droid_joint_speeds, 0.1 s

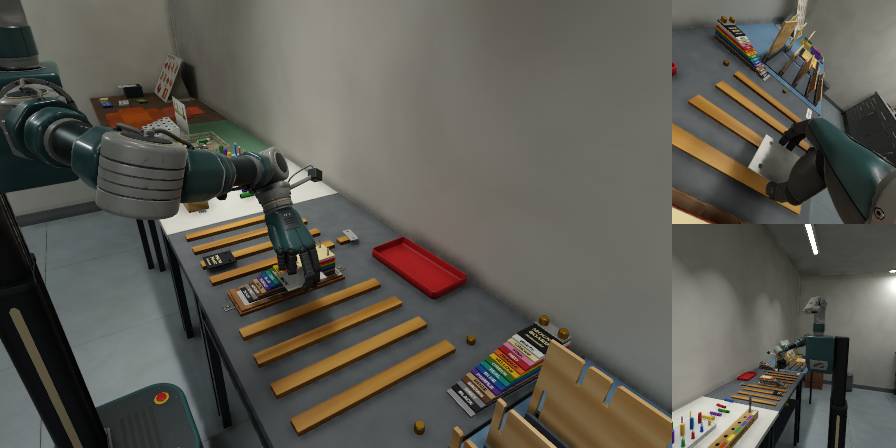R joints 92 75 -111 115 -126 99 -45, 423 -413 114, 0 -2 -100, -1 -100 2, 56, tips 15 11 125, 24 82 125, 6 81 125, -9 40 63, -21 39 57. Torso joints 764. Base. Camera 119 -1028 598, 47 75 -47, 85 -53 0

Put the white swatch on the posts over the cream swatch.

[-0.10, -0.70, 0.16, -0.25, 0.28, 0.21, 0.37, 0.46, 0.000, 0.000, 0.000, 0.000, 0.000, 0.000, 0.000, 0.000, 0.000, 0.000, 0.000, 0.000, 0.000, 0.000, 0.000, 0.000, 0.000, 0.000, 0.00]
